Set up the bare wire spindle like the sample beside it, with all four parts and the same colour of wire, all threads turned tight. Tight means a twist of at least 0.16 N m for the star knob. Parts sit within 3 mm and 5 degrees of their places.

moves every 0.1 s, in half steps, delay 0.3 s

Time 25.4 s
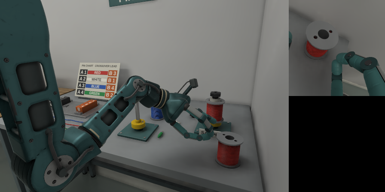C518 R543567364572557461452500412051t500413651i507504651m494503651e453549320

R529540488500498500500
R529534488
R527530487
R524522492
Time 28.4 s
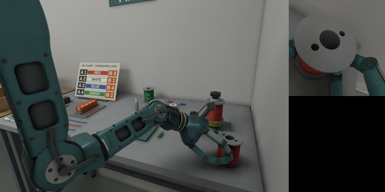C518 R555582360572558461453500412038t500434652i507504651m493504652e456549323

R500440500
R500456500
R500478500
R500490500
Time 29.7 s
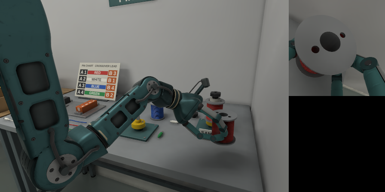C518 R548563366575557467460500408038t500434652i507504651m493504652e454549321

R422448561500472500500
R424448562500472500500
R424448562500474500500
R421454563502472501500
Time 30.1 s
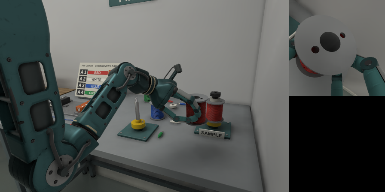C518 R534554377580557481477500403038t500434652i507504651m493504652e453548319

R418460564502472501500
R416470568500470500500
R416482569500470500500
R417494566500470500500
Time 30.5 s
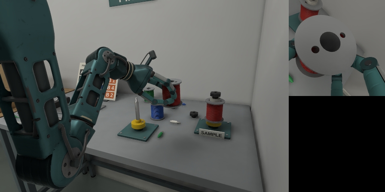C518 R516543392582557499499500400038t500434652i507504651m493504652e456549324

R425504560502474501500
R443508547502478501500
R460510531502486501500
R479504514500492500500
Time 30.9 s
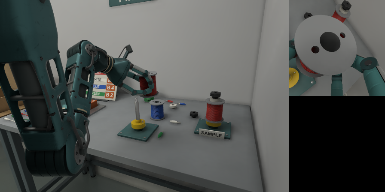C518 R499540406581557516520499402038t500434652i507504651m493504652e455548328

hold
R500500500
R500500500502500501500
hold
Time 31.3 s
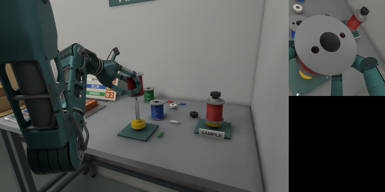C518 R491542412579557523528500404038t500434652i507504651m493504652e455548329

hold
R501504498498504504500
R501512498495510506500
R500522500496510504500
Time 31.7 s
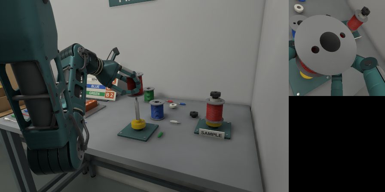C518 R491542412579557523528500404038t500434652i507504651m493504652e455548329

R498528499496506503500
R499534497
R498538499
R500548500
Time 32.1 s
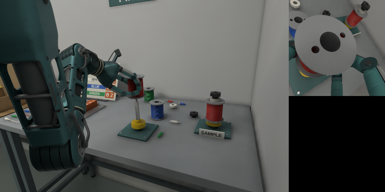C518 R491544412578560518524498403038t500434652i507504651m493504652e455548331

R500560500
R500568500
R498568499
R498554499
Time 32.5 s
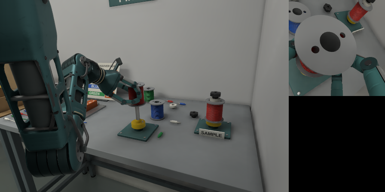C518 R491553412578560516523497403038t500434652i507504651m493504652e455548327

R498542499
R500530500
R500524500
R500512500
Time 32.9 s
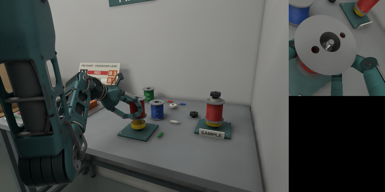C518 R491567412578560516523497403038t500434652i507504651m493504652e456549321

hold
hold
Rt500495502i509505500m491505500
hold
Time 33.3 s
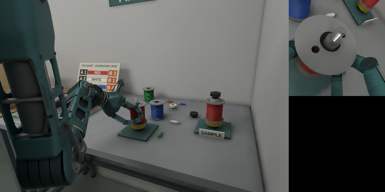C518 R491571412578560517523497403038t500434652i507504651m493504652e456549320

Ri509505499m491505499
R500502500t500492500i509505499m491505499
Rt500491499i511506500m490506499
Rt500491499i514508502m487507501
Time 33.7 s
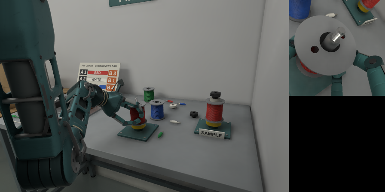C518 R491571412578560517523497403052t500430654i514508650m485508651e456549320

Rt500491499i512507503m489507502
Rt500492498
Rt500491498
Rt500492497
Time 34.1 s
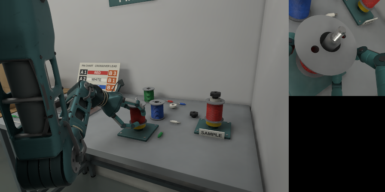C518 R491572412578560517523497403075t500420653i525514651m475514651e456549320

hold
hold
R482490495500502500500t500510502i502501500m498501500
R460480491t500522503
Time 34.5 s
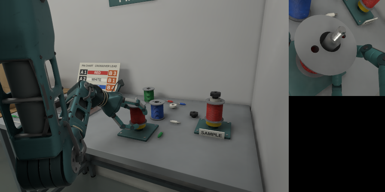C518 R491572412578560517523497403090t500410650i530517653m470517652e456549320

R439464487t500526502
R433446486t500523500
R447418493t500519500
R470400505497500501500t500517500
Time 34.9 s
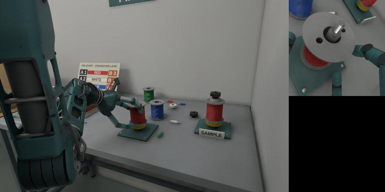C518 R486569410578560516522497403083t500423653i532518653m469518652e456549320

R492406538491502500500t500514500
R502428575485502499500t500512500
R508454603479504496500t500512500
R512474614479504498500t500501499i497498499m503498499
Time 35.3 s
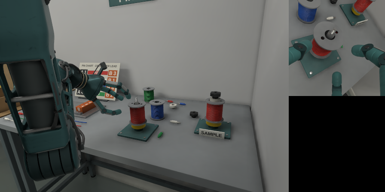C518 R477552410578561516523497403067t500448653i532518653m468518652e454548327

R515484613479504498500t500504499i493496498m507496498
R515486604481502497500t500504500i501500500m499500500
R512488582486500497500t500506500i497498500m502499500
R509492558491500500500t500500501i504502501m496502501
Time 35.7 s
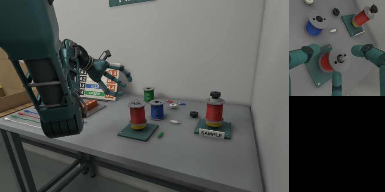C518 R478543431579561505519482404059t500458652i531518652m469518652e448542354

R503498530t500501500i501501500m499500500
R500500509i503502500m497502500
Rt500502500m498501501
hold
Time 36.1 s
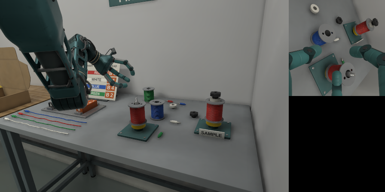C518 R481541447580560497518472406056t500461653i530517652m470517652e447531373

B501500500
B509500500
B524500500
B540500500
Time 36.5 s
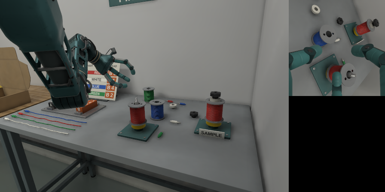C518 R481541446580560498518473406057t500463652i532518652m468519653e447531373

B551500500
B554500501
B550500501
B538500501
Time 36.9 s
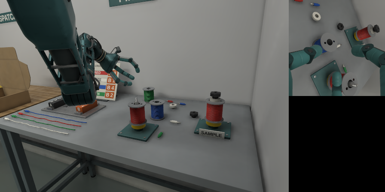C518 R488540454580560498518473405057t500463653i532518652m468519653e453532379

B522500500
hold
hold
hold
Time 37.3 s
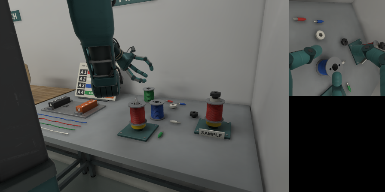C518 R502541470580560498518472406057t500463653i532518652m468519653e468532395

hold
hold
hold
hold
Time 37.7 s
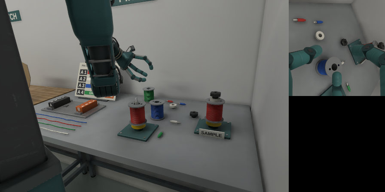C518 R501540468580560498518473406057t500463653i532518652m468519653e468532395

hold
R508512502498500499500
R522532509496500500500
R539554515494502499500
